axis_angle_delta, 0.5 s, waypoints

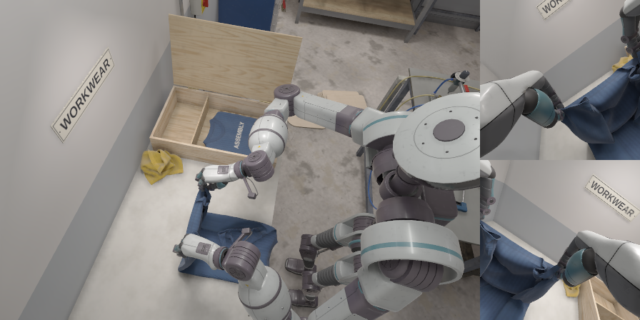R 625 -5 1126, 34 4 -94, 94 8 34, 0, tips 19 54 151, 26 70 154, 6 66 153. L 621 241 1125, 34 -2 -94, -94 9 -34, 0, tips 19 -52 151, 25 -70 154, 6 -66 153. Base. Camera 460 500 2146, 5 -54 -84, -98 -19 6

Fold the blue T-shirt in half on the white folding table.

right position: 0.0 0.0 0.0; thumb: 0.6 2.7 -1.2; index: 0.3 -2.3 -1.0; middle: 0.1 -0.9 -0.5
left rotation: 0.09 0.13 0.99 0.1; thumb: 0.6 -2.9 -1.3; index: 0.3 2.2 -0.9; middle: 0.1 0.8 -0.5
base: -7.4 0.0 0.2
